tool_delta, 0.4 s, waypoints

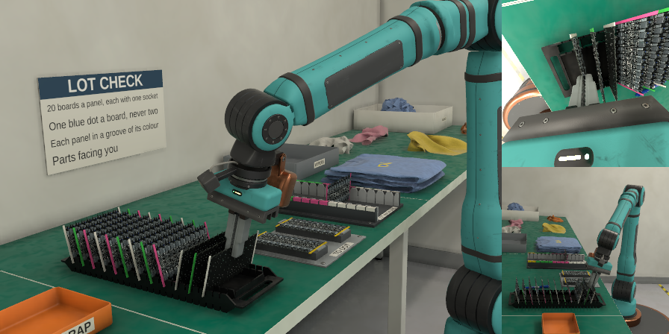R -37 324 903, -20 97 13, -82 -24 52, 4. Camera 407, -1 20 98, 100 3 0

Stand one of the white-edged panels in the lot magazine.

R494510445507500496496
